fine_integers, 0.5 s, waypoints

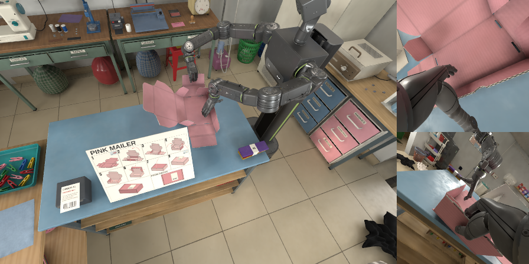R 552 -205 906, -1 22 -97, -1 97 22, 0, tips 14 31 104, 19 42 105, 4 41 105, -11 39 102, -23 73 92. L 501 34 877, -54 -7 -84, -83 -11 55, 81, tips 13 31 89, 17 -110 90, 4 -110 91, -11 -111 88, -26 -105 69. Base. Camera 870 713 1777, -21 -50 -84, -95 30 6
55186,-20548,90628,129,-31160,-3544,0,1402,3131,10376,1881,4248,10463,385,4095,10483,-1074,3893,10181,-2340,7344,9219,50095,3363,87673,19945,-17593,-5284,8060,1286,3133,8873,1732,-10970,8988,364,-11018,9133,-1055,-11089,8753,-2595,-10531,6942,0,0,0

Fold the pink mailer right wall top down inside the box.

55201,-20546,90617,136,-31150,-3534,0,1304,5032,9576,1651,3294,10062,424,3673,10299,-974,3693,10082,-2340,7444,9219,46754,5106,87041,17923,-19794,-6262,8060,1254,3134,8877,1744,-10956,8970,372,-11019,9130,-1005,-11097,8741,-2600,-10532,6940,-4,-2,0
